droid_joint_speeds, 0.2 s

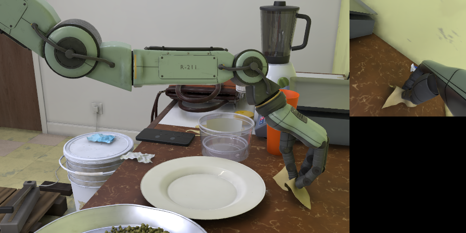R joints 23 45 43 -18 -55 31, 778 -334 45, 0 0 -100, 66 -75 0, 0, tips 20 44 150, 28 61 150, 5 60 150, -16 59 146. Torso joints 619. Camera 174 -873 460, 45 82 -34, 87 -48 -1

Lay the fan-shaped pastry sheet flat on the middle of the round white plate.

[0.00, -0.20, 0.80, 0.11, -0.58, -0.21, 1.00, 0.012, 0.076, -0.042, -0.004, -0.045, -0.020, 0.000, -0.021, -0.011, 0.000, 0.000, 0.000, 0.000]
